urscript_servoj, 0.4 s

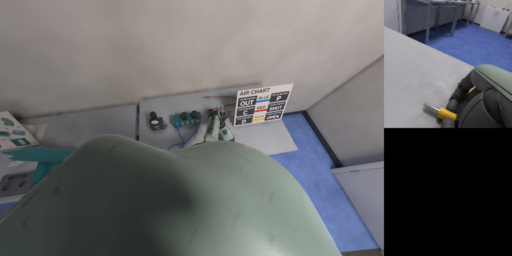R joints -19 22 50 -37 -93 156, 569 4 847, 31 -21 -93, -57 -82 0, 1, tips 22 41 127, 25 70 129, 8 52 78, -14 50 71. Torso joints 842. Base. Camera 81 36 1801, 36 25 -90, 57 -82 0
servoj([-0.3348, 0.3870, 0.8661, -0.6411, -1.6292, 2.7297])
rq_move(252)
set_thumb([0.022, 0.041, 0.127])
set_index([0.025, 0.070, 0.129])
set_middle([0.008, 0.052, 0.078])
set_ring([-0.014, 0.050, 0.071])
set_torso([0.842])
set_base([0.000, 0.000, 0.0000])

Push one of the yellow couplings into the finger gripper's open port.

servoj([-0.3351, 0.3794, 0.8911, -0.6420, -1.6429, 2.7192])
rq_move(255)
set_thumb([0.024, 0.048, 0.125])
set_index([0.026, 0.063, 0.126])
set_middle([0.008, 0.054, 0.075])
set_ring([-0.014, 0.051, 0.067])
set_base([0.000, 0.000, 0.0003])
